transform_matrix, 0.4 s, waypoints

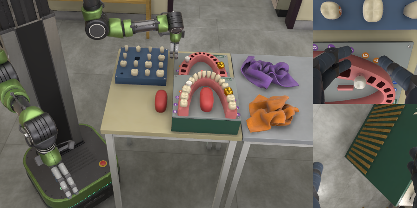R 617 -220 162, 53 0 -85, 85 0 53, 126, tips 0 -75 146, 12 74 147, -12 74 147. L 219 592 84, 1 0 -100, -68 74 0, 40, tips 0 29 145, 12 -28 147, -12 -28 147. Base. Camera 1276 -369 1153, -55 44 -71, 62 79 1
right matrix: -0.001 0.851 0.526 0.617 1.000 0.001 0.001 -0.220 0.000 0.526 -0.851 0.162; gripper: 0.126; thumb: 0.000 -0.075 0.146; index: 0.012 0.074 0.147; middle: -0.012 0.074 0.147
left matrix: -0.737 -0.676 0.007 0.219 -0.676 0.737 0.004 0.592 -0.008 -0.002 -1.000 0.084; gripper: 0.040; thumb: 0.000 0.029 0.145; index: 0.012 -0.028 0.147; middle: -0.012 -0.028 0.147
base: 0.000 0.000 0.000

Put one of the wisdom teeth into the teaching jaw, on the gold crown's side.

right matrix: -0.001 0.851 0.526 0.617 1.000 0.000 0.002 -0.221 0.002 0.526 -0.851 0.162
left matrix: -0.512 -0.859 -0.002 0.164 -0.859 0.512 -0.001 0.550 0.002 0.002 -1.000 0.054
